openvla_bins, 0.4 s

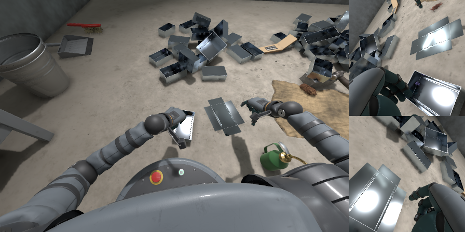R 376 -12 648, 12 47 87, -22 -85 48, 70, tips 15 -11 123, 15 104 124, 6 44 75, -10 40 66, -21 39 60. L 12 40 599, -4 38 93, -68 67 -31, 31, tips 15 -24 124, 21 -70 125, 4 -70 125, -12 -72 122, -28 -74 109. Head -10 60. Camera 718, 0 -50 -87

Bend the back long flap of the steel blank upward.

141 113 146 130 133 121 186 128 128 128 128 128 128 128 128 128 128 128 128 128 128 128 128 118 138 134 149 178 90 128 130 128 128 128 128 128 127 128 128 128 128 128 128 128 128 128
